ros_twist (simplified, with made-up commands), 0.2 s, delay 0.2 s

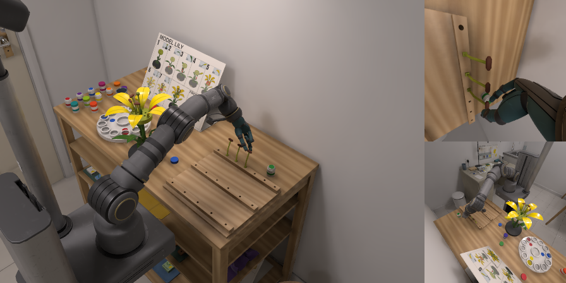R 602 -4 108, -35 -77 -54, 83 2 -56, 6, tips 18 24 105, 18 57 106, 5 28 64. Base. Camera -238 -669 1022, 54 55 -64, 71 -70 0

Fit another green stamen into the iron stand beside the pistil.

twist: {linear: {x: -0.003, y: 0.000, z: -0.002}, angular: {x: 0.00, y: 0.00, z: 0.00}}
gripper: {position: 0.006}
thumb: {thumb_x: 0.000, thumb_y: 0.000, thumb_z: 0.000}
index: {index_x: 0.000, index_y: 0.000, index_z: 0.000}
middle: {middle_x: 0.000, middle_y: 0.000, middle_z: 0.000}
cmd_vel: {linear: {x: 0.000, y: 0.000}, angular: {z: 0.00}}
